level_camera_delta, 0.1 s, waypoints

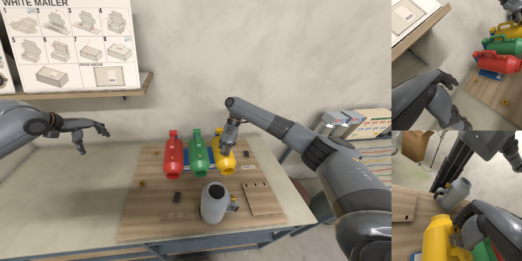R 163 524 443, 1 100 1, -53 2 -85, 22, tips 16 30 124, 25 68 125, 6 69 124, -13 40 66. L -404 387 371, 0 100 0, -35 0 -94, 87, tips 17 5 123, 28 -98 125, 6 -99 125, -17 -99 121. Base. Head -5 41. Camera 724, 0 66 75, 100 0 0

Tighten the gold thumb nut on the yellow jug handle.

R502500500500538500480t503525490i499487496m500487495r500500497 L501499500500501500501t500501501i500500500m500500500r500500500 B501500500 E505501
